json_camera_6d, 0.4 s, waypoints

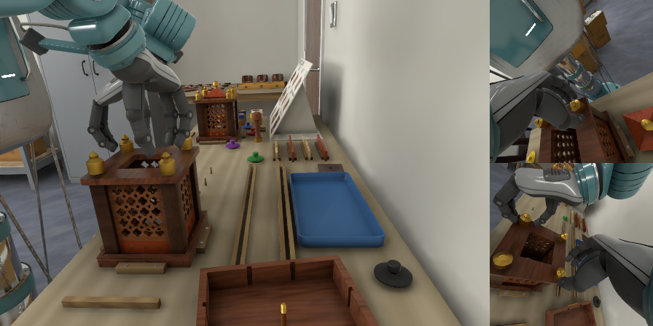R -121 -30 471, 6 94 35, 48 -33 81, 36, tips 15 22 124, 24 72 125, 6 72 125. L -218 -39 595, 5 94 34, 99 -10 13, 35, tips 16 -22 124, 24 -72 125, 6 -71 125. Base. Camera 1153, -5 -94 -34
{"right": {"position": [-0.121, -0.030, 0.471], "rotation": [-0.874, -0.122, 0.471, 0.483, -0.332, 0.810], "gripper": 0.036, "thumb": [0.015, 0.022, 0.124], "index": [0.024, 0.072, 0.125], "middle": [0.006, 0.072, 0.125]}, "left": {"position": [-0.218, -0.039, 0.595], "rotation": [-0.160, -0.331, 0.930, 0.986, -0.104, 0.133], "gripper": 0.035, "thumb": [0.016, -0.022, 0.124], "index": [0.024, -0.072, 0.125], "middle": [0.006, -0.071, 0.125]}, "base": [0.000, 0.000, 0.000]}

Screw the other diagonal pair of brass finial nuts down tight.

{"right": {"position": [-0.143, -0.049, 0.466], "rotation": [-0.995, 0.018, 0.100, 0.088, -0.346, 0.934], "gripper": 0.037, "thumb": [0.015, 0.021, 0.124], "index": [0.024, 0.072, 0.125], "middle": [0.007, 0.072, 0.125]}, "left": {"position": [-0.218, -0.040, 0.594], "rotation": [-0.160, -0.330, 0.930, 0.986, -0.104, 0.133], "gripper": 0.036, "thumb": [0.015, -0.021, 0.124], "index": [0.024, -0.073, 0.125], "middle": [0.006, -0.072, 0.125]}, "base": [0.000, 0.000, 0.000]}
